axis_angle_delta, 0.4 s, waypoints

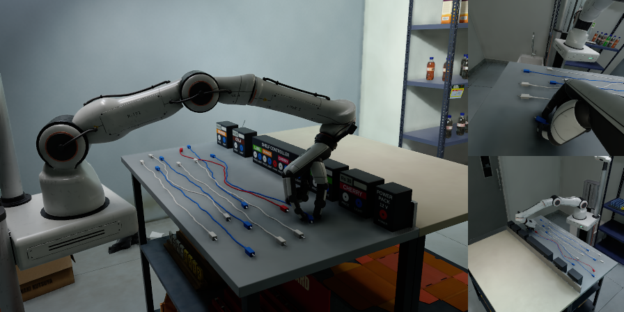R 571 -350 22, -15 -35 -93, -86 51 -5, 6, tips 21 46 177, 22 86 178, 9 62 106, -14 57 94, -30 55 85. Base. Camera -206 -1062 492, 57 77 -28, 80 -61 -4

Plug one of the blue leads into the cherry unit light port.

position: 0.0 -0.1 -0.3; rotation: 0.33 -0.60 0.73 0.2; gripper: 0.0; thumb: 0.0 0.6 0.0; index: 0.0 -0.4 0.1; middle: -0.1 0.0 0.0; ring: 0.0 0.0 0.0; little: 0.0 0.0 -0.1
base: 0.0 0.0 0.0
